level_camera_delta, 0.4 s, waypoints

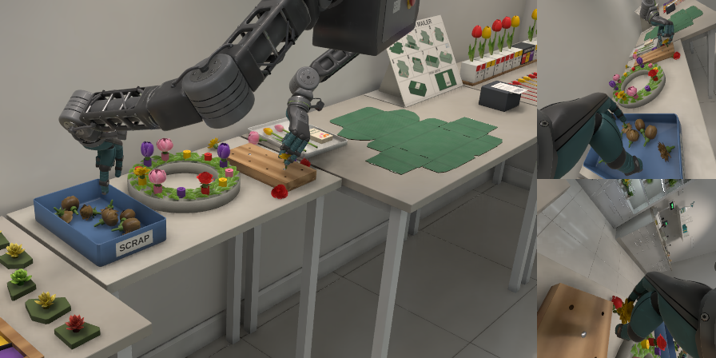R 80 779 1799, -47 87 -16, 32 0 -95, 19, tips 15 23 124, 15 70 125, 7 44 68, -10 41 61. L -322 699 1451, 0 100 1, -13 1 -99, 48, tips 15 -4 124, 15 -89 125, 6 -44 74, -10 -41 66. Base. Camera 866, 2 43 90, 100 -4 0

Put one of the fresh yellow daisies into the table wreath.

R385486435513461506485t500504499i500496499m500500500r500500500 L500500500500500500499t500500500i500499501m500500500r500500500 B500500500
